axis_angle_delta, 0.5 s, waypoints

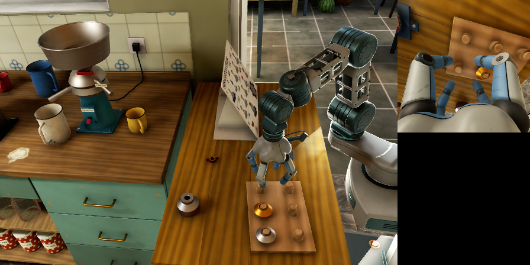R 441 137 962, 0 -1 -100, 38 93 -1, 70, tips 0 -45 157, 45 0 157, 0 45 157, -45 0 158. Base. Camera 441 922 1769, 21 -75 -63, -97 -22 -7

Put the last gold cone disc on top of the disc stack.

position: 1.1 8.5 -3.1; rotation: 0.37 -0.09 -0.92 0.9; gripper: 7.1; thumb: 0.0 0.0 0.0; index: 0.1 0.0 0.0; middle: 0.0 0.1 0.0; ring: -0.1 0.0 0.0
base: 0.0 0.0 0.0
